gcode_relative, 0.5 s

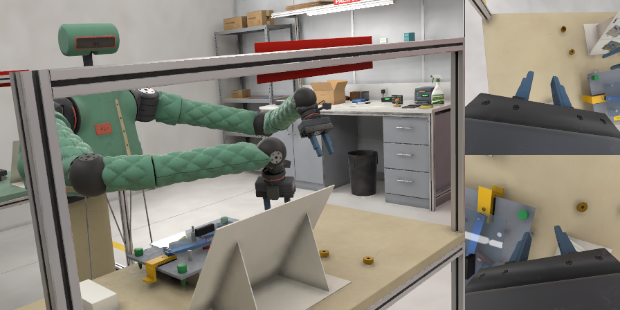R 895 -24 139, -8 22 -97, 95 32 -1, 48. L 905 284 273, 48 -26 -84, -48 -88 0, 36. Base. Camera 1703 -1301 616, -59 78 -18, 80 59 -8

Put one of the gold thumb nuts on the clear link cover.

T1 G91 G1 X81.1 Y52.1 Z-57.4 A-8.9 B-2.8 C12.2 S47.5
